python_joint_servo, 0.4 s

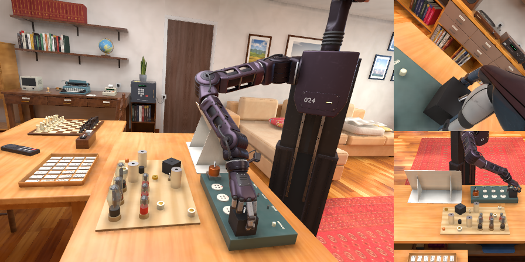R joints 73 47 -111 97 48 -26 36, 506 -137 887, 0 1 -100, 77 64 0, 75, tips 13 -5 105, 20 81 107, 5 84 106, -8 34 52, -18 33 47. Torso joints 772. Base. Camera 1018 -43 1259, -86 -43 -28, -47 88 8
arm.servo_j([1.282, 0.821, -1.935, 1.696, 0.834, -0.446, 0.629])
arm.gripper.move(0.075)
arm.move_thumb(0.013, -0.005, 0.105)
arm.move_index(0.020, 0.081, 0.107)
arm.move_middle(0.005, 0.084, 0.106)
arm.move_ring(-0.008, 0.034, 0.052)
arm.move_little(-0.018, 0.033, 0.047)
torso.move(0.772)
base.move(0.000, 0.000, 0.000)

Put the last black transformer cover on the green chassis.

arm.servo_j([1.368, 0.854, -1.948, 1.774, 0.898, -0.496, 0.611])
arm.move_index(0.020, 0.084, 0.105)
arm.move_middle(0.005, 0.084, 0.105)
arm.move_ring(-0.009, 0.034, 0.056)
arm.move_little(-0.018, 0.033, 0.048)
